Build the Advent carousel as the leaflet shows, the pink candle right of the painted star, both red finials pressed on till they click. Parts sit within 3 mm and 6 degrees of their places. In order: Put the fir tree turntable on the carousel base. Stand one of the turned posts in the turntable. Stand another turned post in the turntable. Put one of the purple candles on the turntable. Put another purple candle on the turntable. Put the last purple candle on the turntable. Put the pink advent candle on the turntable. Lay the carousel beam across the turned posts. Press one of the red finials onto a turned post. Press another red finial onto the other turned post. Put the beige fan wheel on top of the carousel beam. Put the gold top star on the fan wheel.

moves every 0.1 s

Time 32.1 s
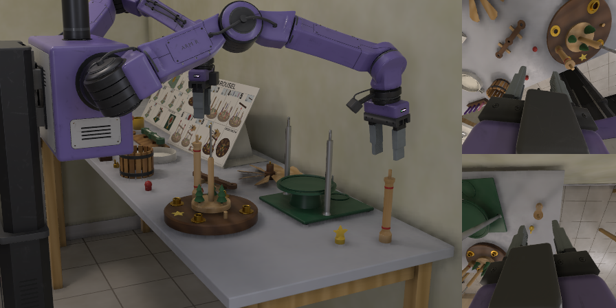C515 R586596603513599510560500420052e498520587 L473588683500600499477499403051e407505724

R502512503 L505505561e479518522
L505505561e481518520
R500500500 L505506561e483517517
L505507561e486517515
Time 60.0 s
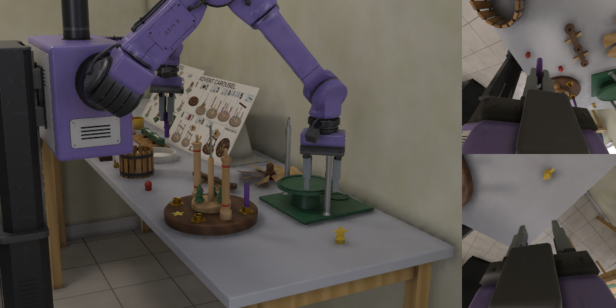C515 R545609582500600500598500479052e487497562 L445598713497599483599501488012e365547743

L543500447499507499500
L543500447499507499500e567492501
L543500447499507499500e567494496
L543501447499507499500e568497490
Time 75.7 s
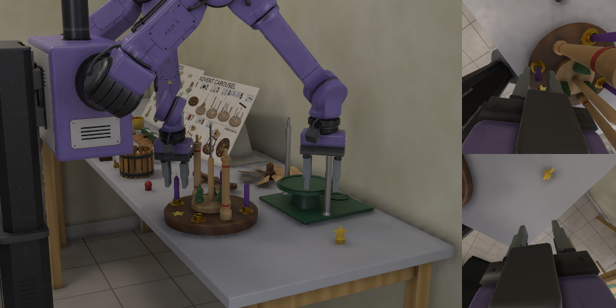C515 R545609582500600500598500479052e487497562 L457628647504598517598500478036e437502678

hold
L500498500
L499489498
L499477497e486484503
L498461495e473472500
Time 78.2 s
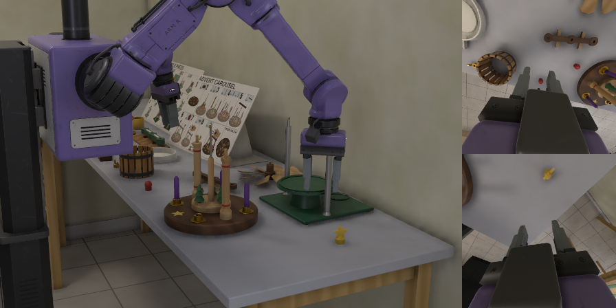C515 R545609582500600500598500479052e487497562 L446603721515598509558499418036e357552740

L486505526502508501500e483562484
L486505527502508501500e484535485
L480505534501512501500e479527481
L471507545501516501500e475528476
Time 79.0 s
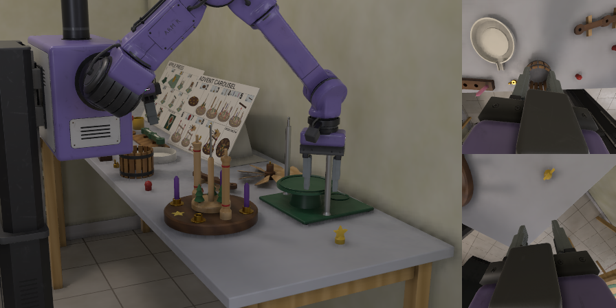C515 R545609582500600500598500479052e487497562 L427607750518598503523499403036e343583723

L449509542501520501500e486514478
L447509541501520501500e487506483
L446508540501520501500e487499488
L446508540501521501500e490498492
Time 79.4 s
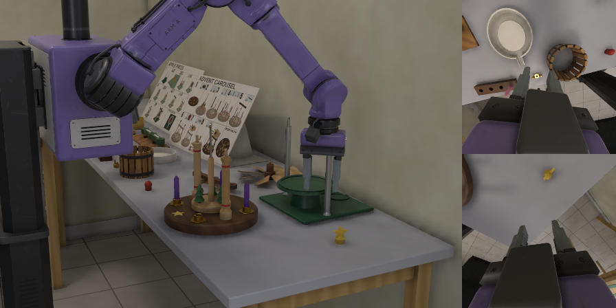C515 R545609582500600500598500479052e487497562 L411610763519598500501500400036e338587716

L446509539500521501500e491494496
L446509539501520501500e495494499
L446510538501519502500e495491502
L448512537501517501500e499493505
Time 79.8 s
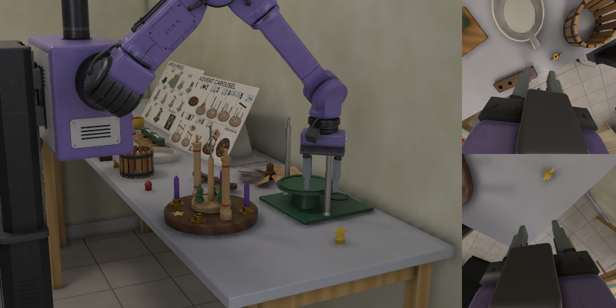C515 R545609582500600500598500479052e487497562 L389613779518598495473500404036e336585715

L461516528501513501500e503500504
L476520517e506507500
L490516507501503501500e505508498
Le502504499
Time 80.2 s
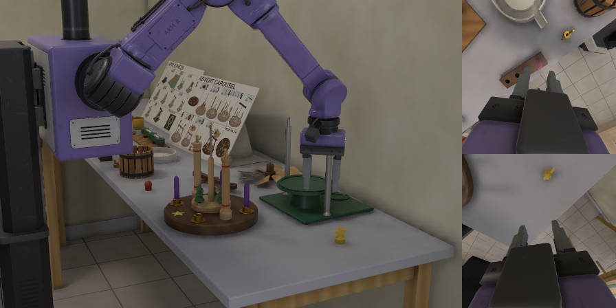C515 R545609582500600500598500479052e487497562 L379619786517598493461500408036e337586715

hold
hold
hold
L499500500
hold
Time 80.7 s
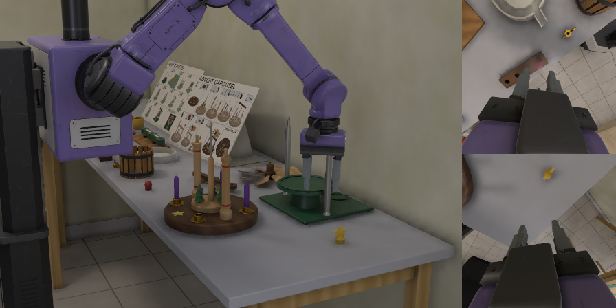C515 R545609582500600500598500479052e487497562 L379620786516598493461500408036e337586715

hold
hold
L500510499
L501521498e498502496
L502530497e499505494
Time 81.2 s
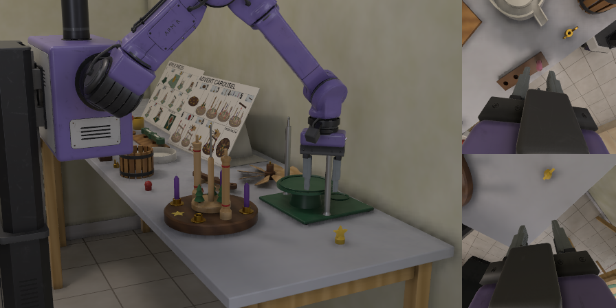C515 R545609582500600500598500479052e487497562 L379623786516598493461500408036e337587714

L503531497e501507494
L503526498500500500500e501506496
L504520499e498500498
L502512499
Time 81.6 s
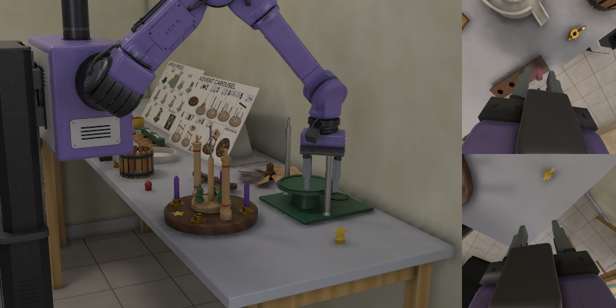C515 R545609582500600500598500479052e487497562 L380633785516598493461500408036e337588713

hold
hold
hold
L500500500500500500464
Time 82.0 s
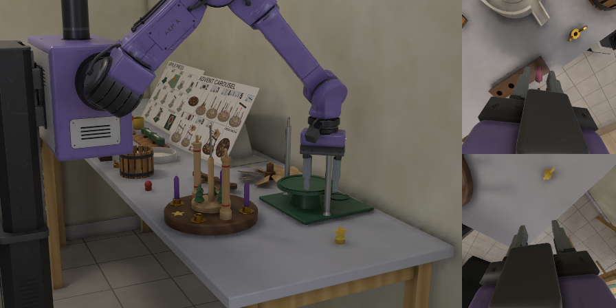C515 R545609582500600500598500479052e487497562 L380634785516598493461500408034e336588713

hold
hold
hold
L500498500
L500490500
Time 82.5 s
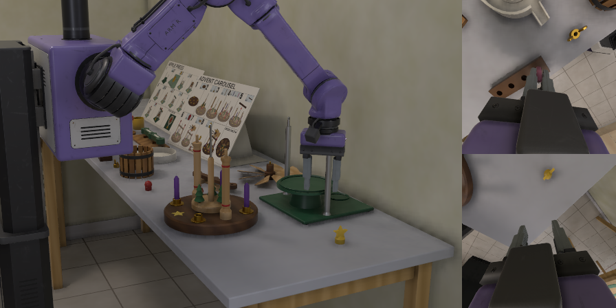C515 R545609582500600500598500479052e487497562 L380634785516598493461500408012e336588713

L500478500
L500462499e493483507
L501449498e492478509
L502440497500501500500e491473511
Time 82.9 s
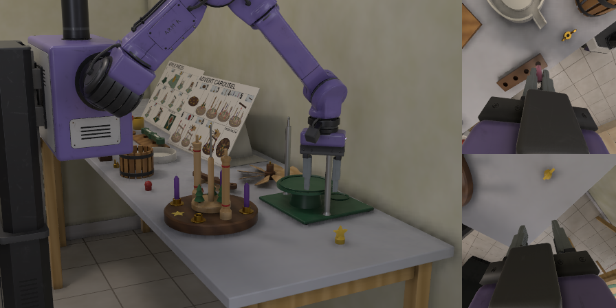C515 R545609582500600500598500479052e487497562 L380620785516598494461501408012e334583715

L504436495e492469513
L508435491e492466512
L511436487499502500500e494465512
L516439481e494466509
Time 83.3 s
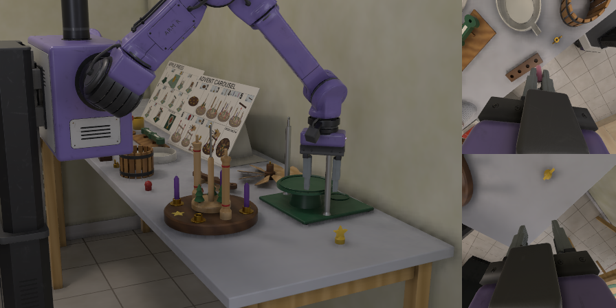C515 R545609582500600500598500479052e487497562 L383597782516598494460501408012e331572718

L521443475499502500500e496469508
L527450467
L532459460499502500500
L536471454
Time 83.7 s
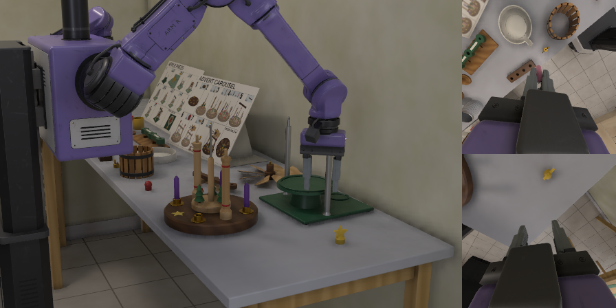C515 R545609582500600500598500479052e487497562 L393579770516599493458501409012e329561720

L539481451499502500500
L541490449
L542496448
L542499447499501500500
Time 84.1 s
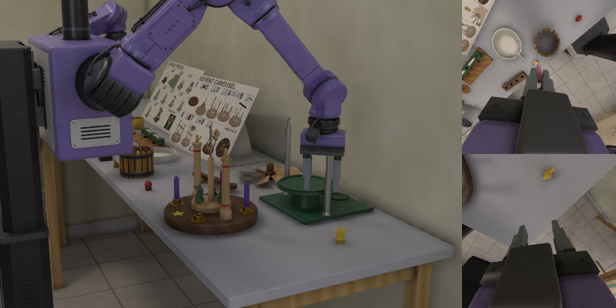C515 R545609582500600500598500479052e487497562 L406576754515599493457500410012e330557722

L542500447499502499500
L541500446
L539500446499502499500
L538500445
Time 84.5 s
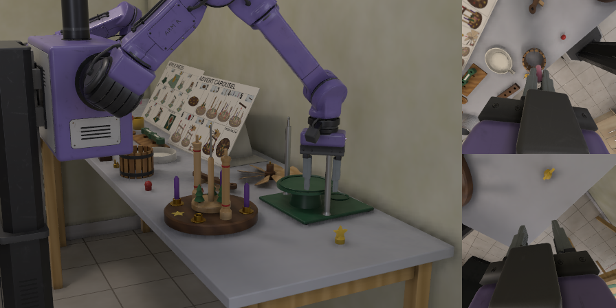C515 R545609582500600500598500479052e487497562 L422576733515599492455500411012e335554728

L537500444
L536500443500501500500
L535499442
L534499442499502499500
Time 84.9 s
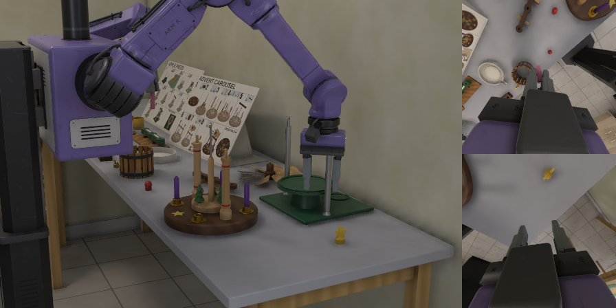C515 R545609582500600500598500479052e487497562 L435576712514599493454500411012e348549736

L533499441
L531500440499502499500
L529500439
L528500438
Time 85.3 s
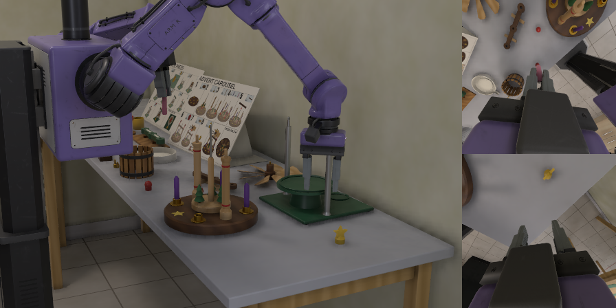C515 R545609582500600500598500479052e487497562 L446576691514599492452500412012e369541743

L527499438499501499500
L526499438499502499500
L524500437e571477485
L523500437e571480478
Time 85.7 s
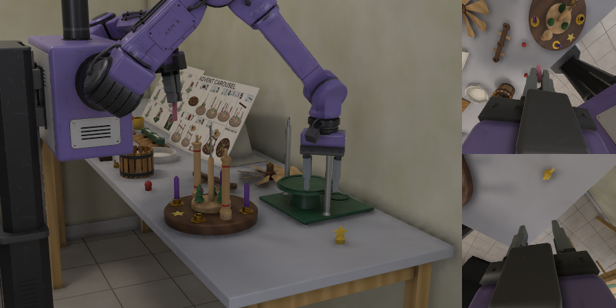C515 R545609582500600500598500479052e487497562 L456576669514599492450500413012e395532741

L522500436499501499500e568480471
L521500436499502499500e564480464
L521500436e560482458
L521503436499502499500e556487455
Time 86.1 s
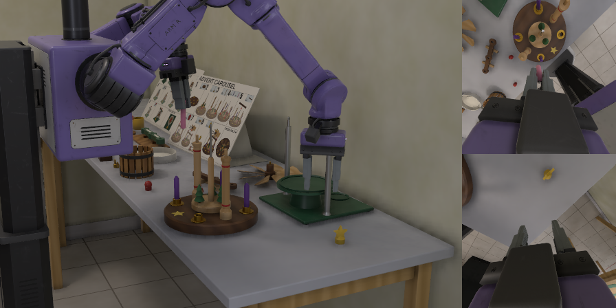C515 R545609582500600500598500479052e487497562 L463576646514599492449500414012e419524729

L521507436e552492451
L520516439e547499450
L519524442499501499500e542506451
L516537451e536517458
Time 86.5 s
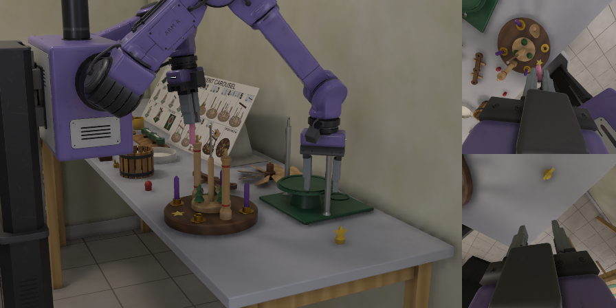C515 R545609582500600500598500479052e487497562 L471583624514599492448500415012e437523712

L513547461499502499500e529523466
L508557477e521531480
L504562489e515535490
L502564497499501499500e511537494
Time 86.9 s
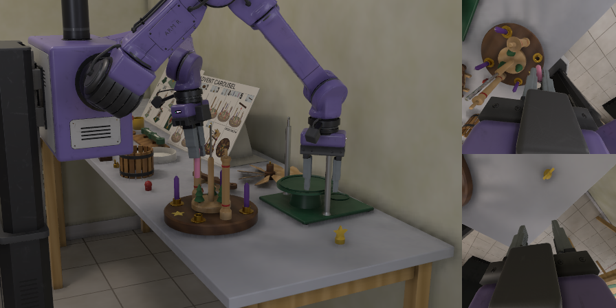C515 R545609582500600500598500479052e487497562 L473603616514599491446500416012e446533702

L500562499e508537497
L500551500
L500537500
L500520501
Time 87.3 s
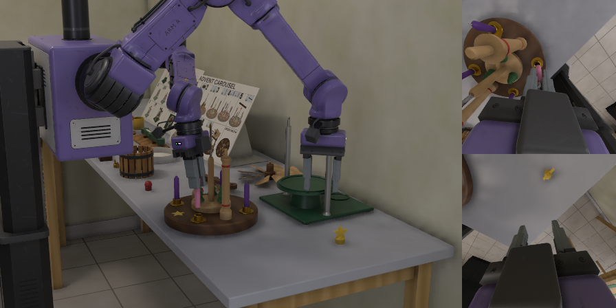C515 R545609582500600500598500479052e487497562 L473620616514599491446500416012e449544701

L500508501
L500502501
hold
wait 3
L500502501
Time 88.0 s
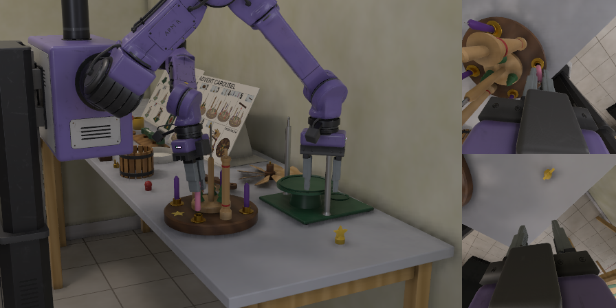C515 R545609582500600500598500479052e487497562 L473621616514598490446500416012e449545701

L501506502
L501512502
L500515501e501512499
L499516500
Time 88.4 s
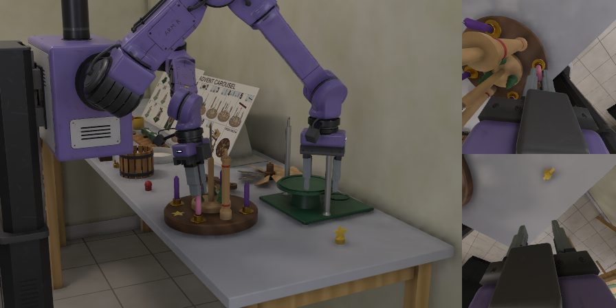C515 R545609582500600500598500479052e487497562 L474625617514599491446500416012e449547701

L499514500
L500509500
hold
hold
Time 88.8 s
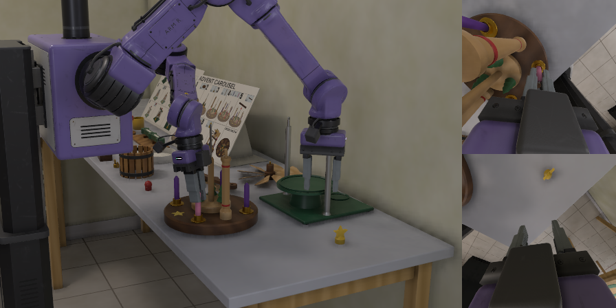C515 R545609582500600500598500479052e487496562 L474628617515598491446500416012e449549700

L500501500500500500524
hold
hold
hold
L499498501
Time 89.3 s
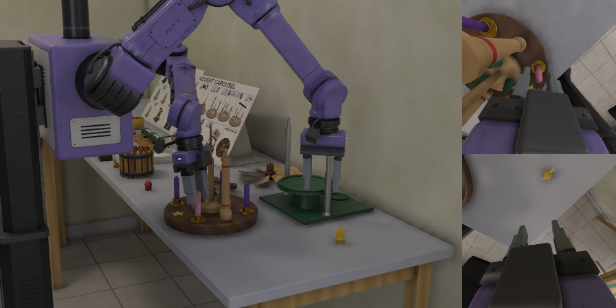C515 R545609582500600500598500479052e487496562 L474629617514598491446500416036e449549700

L498489502
L497476502
L496460503e496477506
L495448503500501500500e494472507
